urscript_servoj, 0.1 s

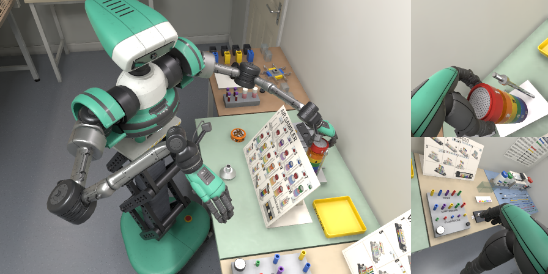R joints 82 57 -52 114 -113 97 -132, 475 -213 408, 0 0 -100, 100 0 0, 96, tips 15 -12 123, 21 106 124, 4 106 125, -13 107 122, -28 104 102. L joints 57 48 -51 78 30 -85 59, 588 410 177, -10 10 -99, -75 -66 1, 68, tips 15 -4 124, 23 -87 125, 6 -87 125, -10 -43 56, -22 -42 51. Torso joints 376. Base. Camera 751 -634 1188, -40 56 -72, 80 60 2
servoj([1.4249, 0.9943, -0.9067, 1.9984, -1.9648, 1.6872, -2.3033]) # right
rq_move(0) # right
set_thumb([0.015, -0.012, 0.123]) # right
set_index([0.021, 0.106, 0.124]) # right
set_middle([0.004, 0.106, 0.125]) # right
set_ring([-0.013, 0.107, 0.122]) # right
set_little([-0.028, 0.104, 0.102]) # right
servoj([1.0036, 0.8388, -0.8981, 1.3563, 0.5299, -1.4797, 1.0236]) # left
rq_move(75) # left
set_thumb([0.015, -0.004, 0.124]) # left
set_index([0.023, -0.087, 0.125]) # left
set_middle([0.006, -0.087, 0.125]) # left
set_ring([-0.010, -0.043, 0.056]) # left
set_little([-0.022, -0.042, 0.051]) # left
set_torso([0.376])
set_base([0.000, 0.000, 0.0000])

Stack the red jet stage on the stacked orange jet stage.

servoj([1.4248, 0.9952, -0.9062, 1.9994, -1.9643, 1.6872, -2.3030]) # right
servoj([0.9833, 0.8329, -0.9020, 1.3446, 0.5177, -1.4546, 1.0355]) # left
rq_move(114) # left
set_thumb([0.015, -0.018, 0.125]) # left
set_index([0.022, -0.080, 0.125]) # left
set_middle([0.006, -0.080, 0.125]) # left
set_ring([-0.011, -0.043, 0.056]) # left
set_little([-0.021, -0.041, 0.051]) # left
set_base([0.000, 0.000, 0.0001])
